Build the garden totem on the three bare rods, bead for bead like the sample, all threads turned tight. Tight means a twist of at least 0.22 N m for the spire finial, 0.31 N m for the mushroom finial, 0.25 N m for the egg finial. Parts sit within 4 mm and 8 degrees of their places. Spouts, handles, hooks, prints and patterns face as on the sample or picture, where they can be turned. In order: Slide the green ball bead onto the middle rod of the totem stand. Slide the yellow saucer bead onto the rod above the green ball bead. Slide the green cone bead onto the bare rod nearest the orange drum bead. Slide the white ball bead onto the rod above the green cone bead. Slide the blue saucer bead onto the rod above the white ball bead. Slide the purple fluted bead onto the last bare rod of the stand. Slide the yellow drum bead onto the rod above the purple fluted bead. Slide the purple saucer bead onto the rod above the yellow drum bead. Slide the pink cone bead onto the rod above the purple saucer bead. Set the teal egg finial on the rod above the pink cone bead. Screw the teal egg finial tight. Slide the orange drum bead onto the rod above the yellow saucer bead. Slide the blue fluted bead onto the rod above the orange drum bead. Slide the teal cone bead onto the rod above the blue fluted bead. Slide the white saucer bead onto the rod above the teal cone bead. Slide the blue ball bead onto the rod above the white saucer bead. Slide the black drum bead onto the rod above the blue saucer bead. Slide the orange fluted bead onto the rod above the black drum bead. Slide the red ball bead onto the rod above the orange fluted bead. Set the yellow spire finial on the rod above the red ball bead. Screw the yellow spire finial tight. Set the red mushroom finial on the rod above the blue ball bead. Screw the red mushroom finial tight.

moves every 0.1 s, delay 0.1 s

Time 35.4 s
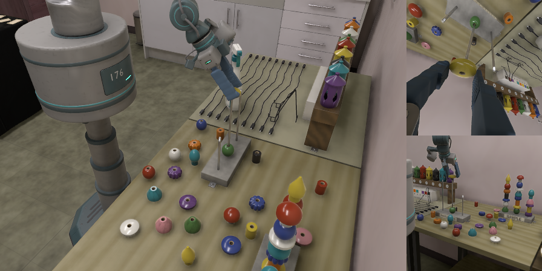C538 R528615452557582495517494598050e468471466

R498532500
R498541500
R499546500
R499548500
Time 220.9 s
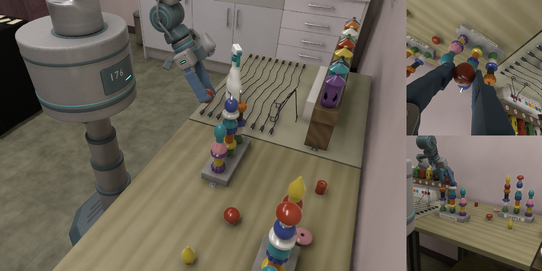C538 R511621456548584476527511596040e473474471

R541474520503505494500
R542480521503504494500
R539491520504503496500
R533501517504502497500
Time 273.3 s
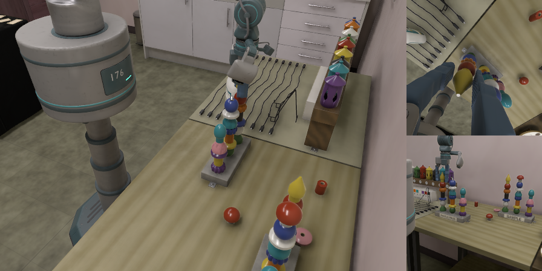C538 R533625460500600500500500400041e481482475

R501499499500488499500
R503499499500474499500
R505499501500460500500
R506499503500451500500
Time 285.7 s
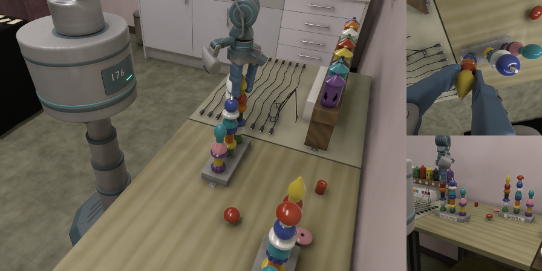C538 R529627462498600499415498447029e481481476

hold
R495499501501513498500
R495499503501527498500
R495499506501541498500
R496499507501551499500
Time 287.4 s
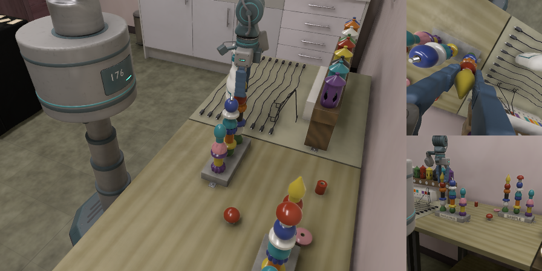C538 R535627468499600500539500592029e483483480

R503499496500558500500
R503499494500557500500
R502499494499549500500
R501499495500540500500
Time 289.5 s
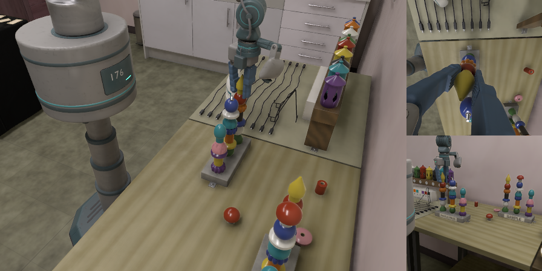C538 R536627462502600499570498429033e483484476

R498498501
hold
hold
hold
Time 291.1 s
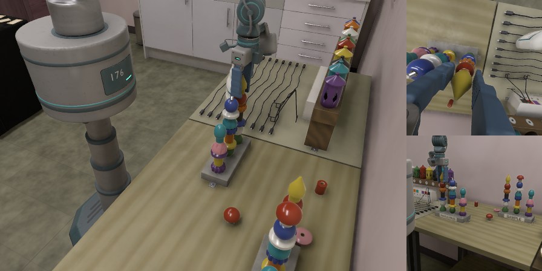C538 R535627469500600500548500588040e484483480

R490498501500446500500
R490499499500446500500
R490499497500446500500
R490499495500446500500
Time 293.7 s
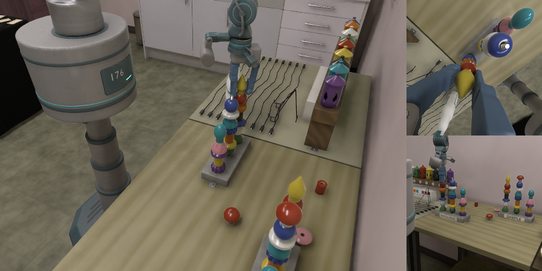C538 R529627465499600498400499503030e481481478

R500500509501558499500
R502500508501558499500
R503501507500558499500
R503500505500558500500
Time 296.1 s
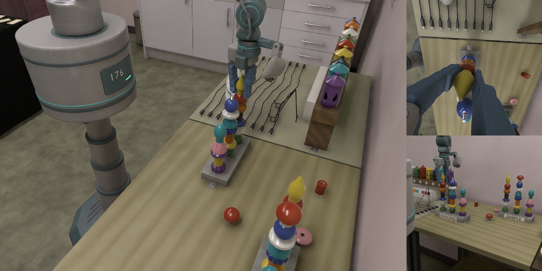C538 R536627462503600499574497433029e483484476

R499499500
hold
R499499500501503503513
hold
R500499499
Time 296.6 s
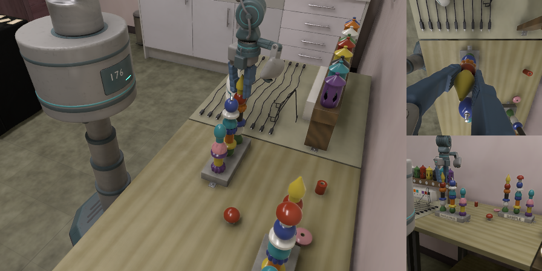C538 R536627462502600499573498431029e483484476

hold
hold
hold
hold
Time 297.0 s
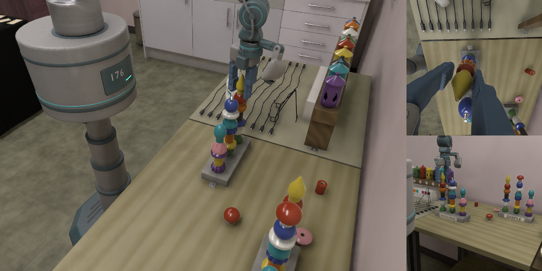C538 R536627462500600500571500430041e483484476

hold
R499491499
R500482498
R498469497
R495460495500499500500
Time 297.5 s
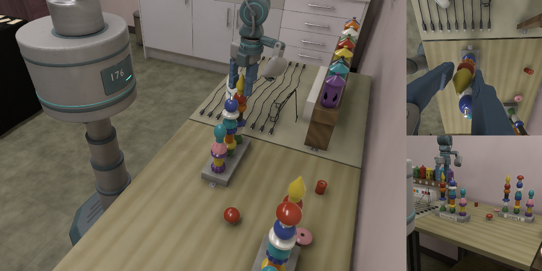C538 R537624461500600500571500430041e482482476

R488462489500494499500
R482472482500489499500
R478488472500486501500
R477501464500484502500
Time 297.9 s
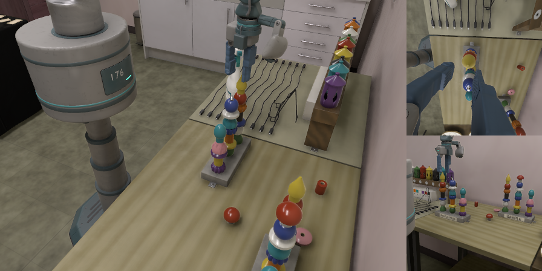C538 R532609457501600500577499436041e473472475

R480511462501483502500
R485515464501482502500
R490517467501482502500
R494518470500482501500
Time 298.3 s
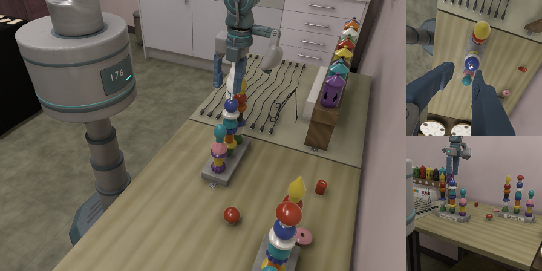C538 R524613441498600501591502458041e471474466

R497518473500481500500
R498518475500481500500
R499518476501482500500
R500518476501482499500
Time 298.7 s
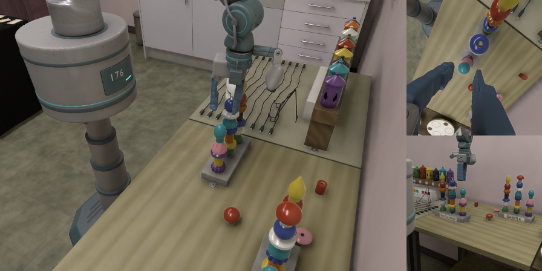C538 R523621429497600502599504485041e473482457

R500518476500482499500
R501518477500482499517
R501518478500482499500
R501518478499482499500
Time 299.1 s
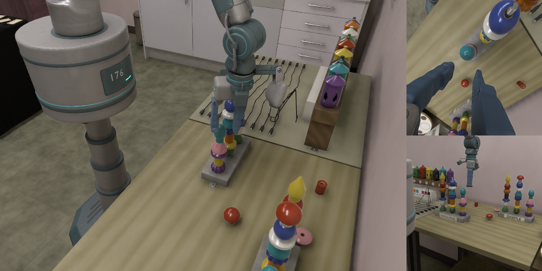C538 R523630418497600503599503512041e476491449

R501518477499481498500
R501518477500481498500
R501519477500482499500
R502521477499482499500
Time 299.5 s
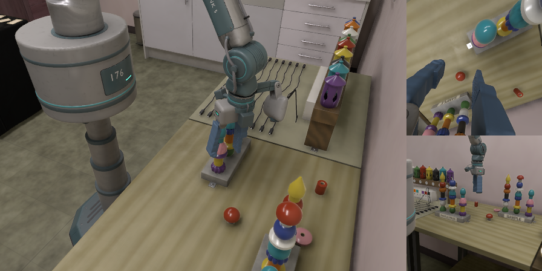C538 R524638408498600502592501540058e477500442

R502523478499482498500
R501524478499482498500
R500527480499482499500
R500530481499482499500
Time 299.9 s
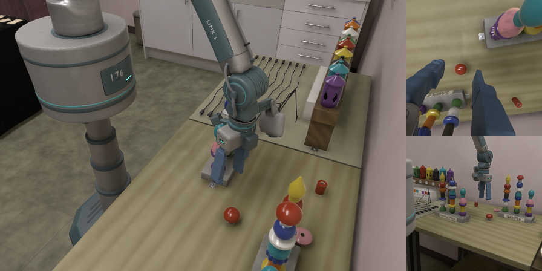C538 R525648398499600501578500563058e477511436

R501532485499483499500
R501531490499485499500
R500526495499490499500
R500519498499495499500
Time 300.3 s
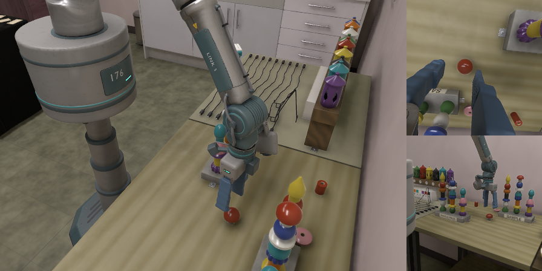C538 R525662390500600501559500581058e478526431

R499509500
hold
hold
hold
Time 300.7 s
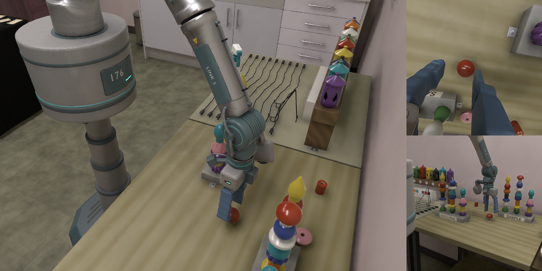C538 R525668389500600500555500583058e478531430

hold
hold
R501499502
R502498503
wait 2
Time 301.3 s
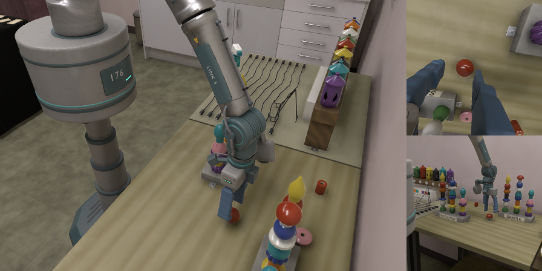C538 R526668390500600500555500583058e479531431

hold
R499504501
R500511502
R499518502
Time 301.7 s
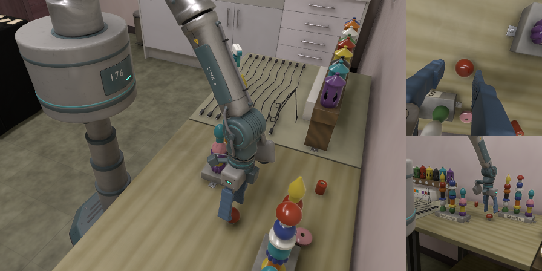C538 R526669390500600500556500583058e479531431

R499521501
R498518499
R498512499
R498505500
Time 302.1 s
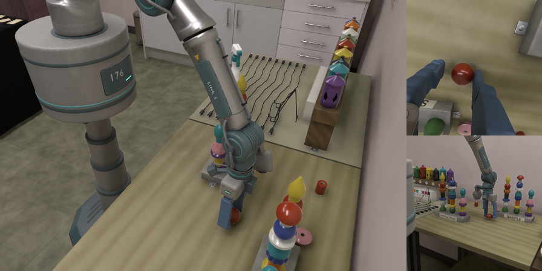C538 R525678390500600500556500583058e479539430

hold
hold
R500498501500500500460
R500498501500500500460
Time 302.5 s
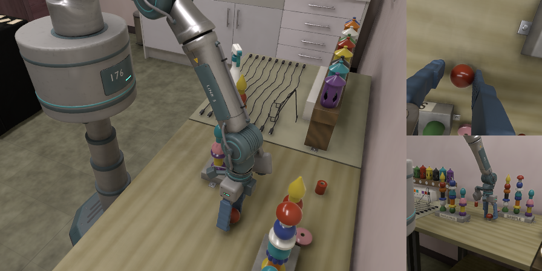C538 R525679389500600500556500583058e479541430

R500499501500500500460
R499499501500500500460
R499499501500500500490
R499499502500500500490
R499499502500500500490
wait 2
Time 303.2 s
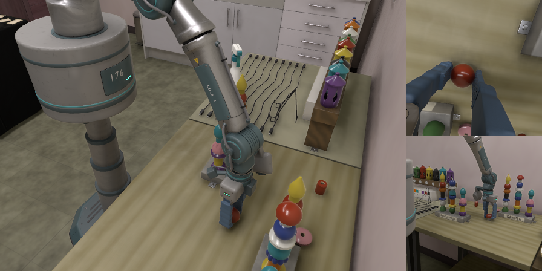C538 R525679389500600500556500583044e479541430

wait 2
R500491501
R500481501
R500471501499496500500
R498468503500491500500
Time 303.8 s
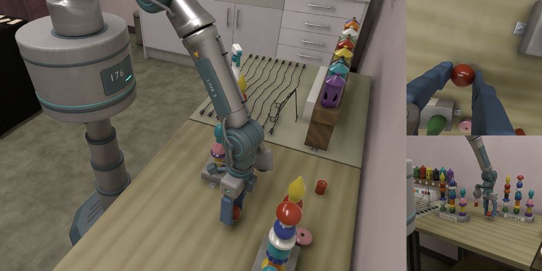C538 R525674389500600500555500583044e479538430

R499465505500486500500
R499465506500483501500
R499467508500482501500
R498469510500481501500
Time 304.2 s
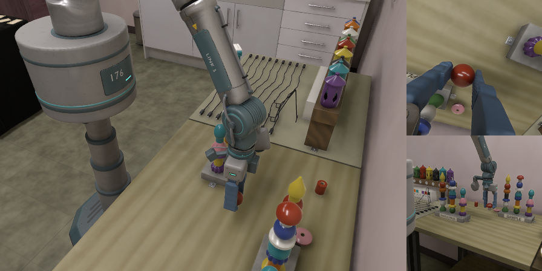C538 R525660391500600500535500594044e478524432

R498471511500481501500
R498473512501482501500
R498476513501482500500
R497477513501481500500
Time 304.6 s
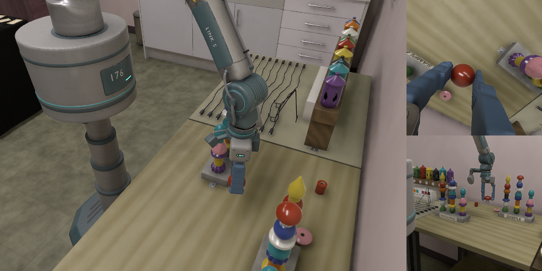C538 R525648395500600500508500600044e477513435

R497478514500481501500
R497478515500481501500
R497480516501481501500
R497481516501482501500
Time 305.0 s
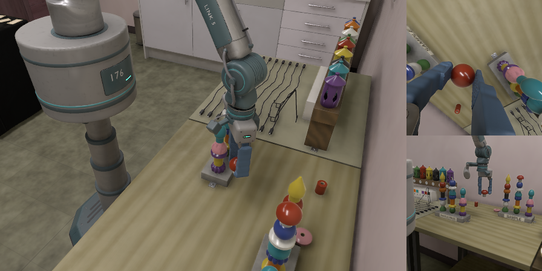C538 R524639401499600500479499598044e476503439

R497482516501482501500
R498482516501481500500
R497482516501481500500
R497482516501482500500
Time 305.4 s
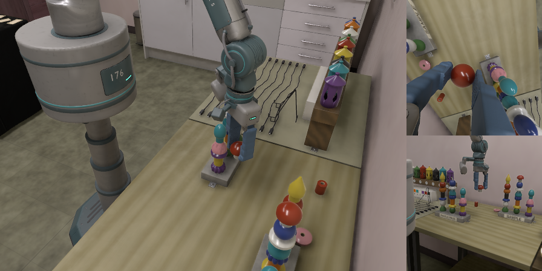C538 R523632408499600501452498588044e475496443

R497482516500482500500
R497483517500481500500
R497483516501481501500
R497483516501482501500
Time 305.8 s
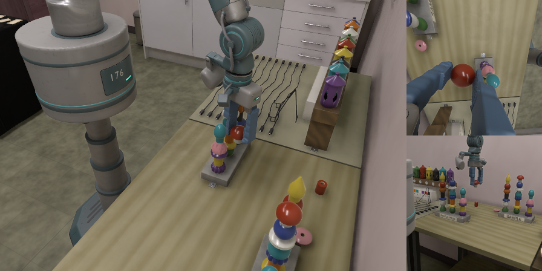C538 R522625415498600501429498571044e473488448

R497483516501482500500
R497482516500481499500
R496482517500481499500
R497482517500482500500
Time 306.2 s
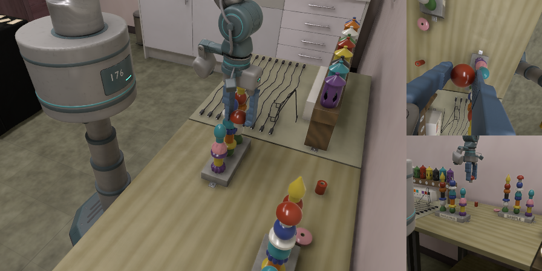C538 R521618421498600501412498548044e471482453

R497481517500482500500
R497481517500481500500
R497481517501481499500
R497481518501481499500
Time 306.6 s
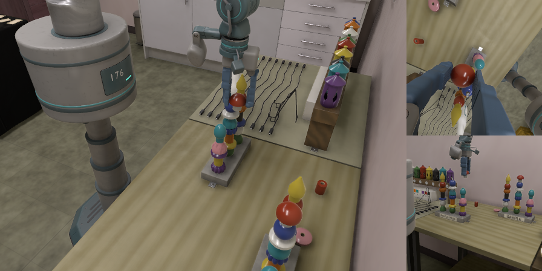C538 R520611429498600501402498521044e468475459

R496480518500482499500
R496480519499482499500
R496481521500482499500
R496482521500482500500
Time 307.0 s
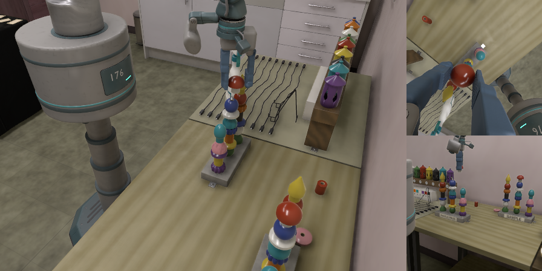C538 R519603436500600500400500494044e463468465

R497484519500485500500
R497489517500489500500
R497497513500493500500
R498503508
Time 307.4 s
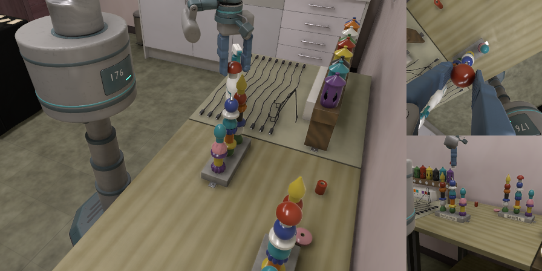C538 R518598444500600500404500473044e460463471

R498504504
hold
R499498500
hold
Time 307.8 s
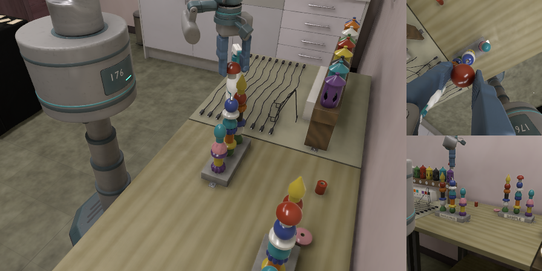C538 R518599446500600500404499472044e460463472

hold
hold
R499499500
R498499500
hold
R499499500
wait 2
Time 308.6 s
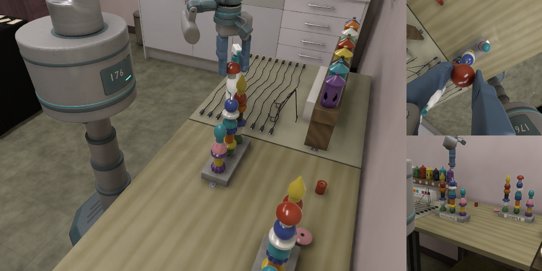C538 R517599445500600500404500472044e460463472

R499505500
R500513499
R501522499
R501526499
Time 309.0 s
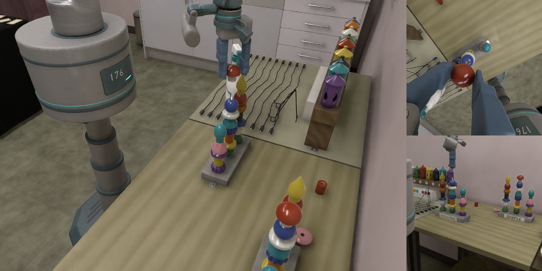C538 R518602445500600500404500472044e462465471

R500524500
R499518500500500499500
R498511501
R498508501
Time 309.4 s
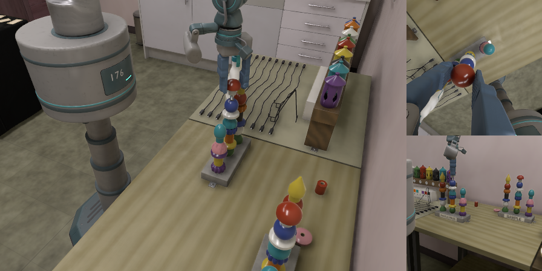C538 R519613445500600500404500472044e468471468

R499506500
R499505500
R499503501
hold
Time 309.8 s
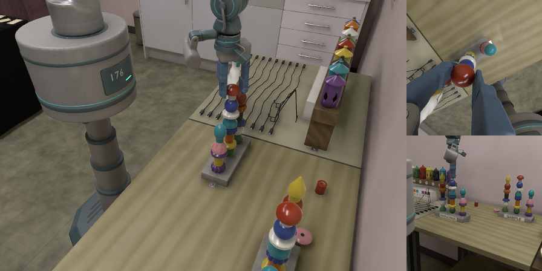C538 R519616445500600500404500472044e470473467

hold
R498501503500512500500
R498501506500525500500
R498500509500538500500
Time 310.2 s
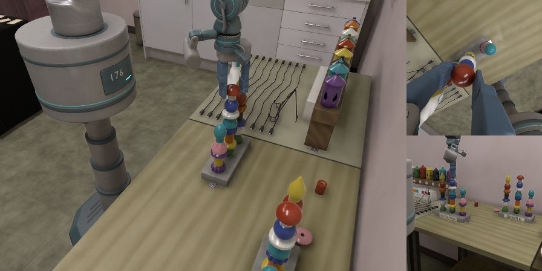C538 R518616445500600500402500479044e470473467

R500500511501548500500
R502500512501552500500
R504500511501552499500
R506500510501552499500
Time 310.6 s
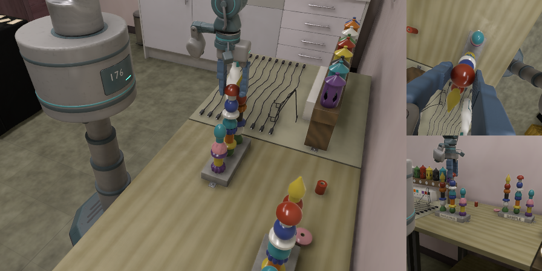C538 R519616449500600499410500543044e470472469

R508500509501553499500
R509500508501553499500
R510500506501552499500
R511500504500552499500
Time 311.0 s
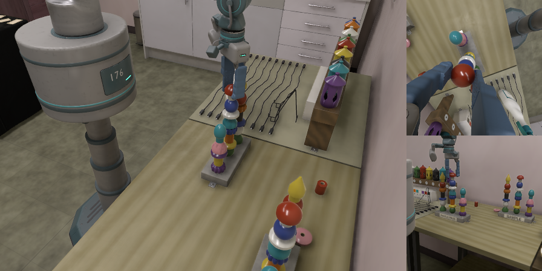C538 R522616452499600500467500595044e472473471

R512500501500553499500
R512500499500553499500
R511500497500553499500
R510500495500552499500
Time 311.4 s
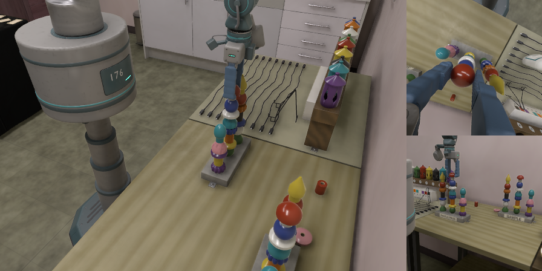C538 R526616452499600500544500590044e474475471

R509500493499552499500
R508500492499553499500
R506500491499553499500
R504500490499553499500
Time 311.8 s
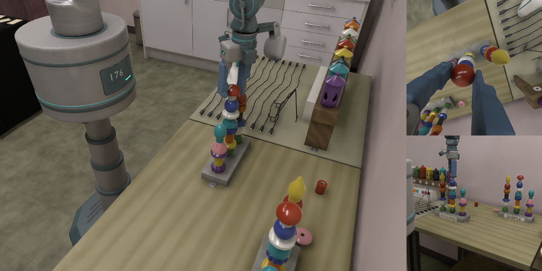C538 R529616448499600501595500533044e475477469

R502500489499553500500
R499500489499553500500
R497500490499553500500
R495500491499553500500
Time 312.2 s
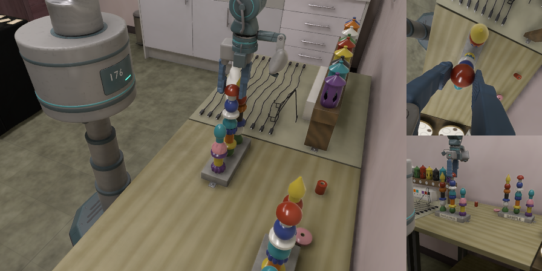C538 R529616444500600501590500456044e475478467

R494500492499553500500
R492500494499553500500
R491500496499552500500
R492500498500545501500
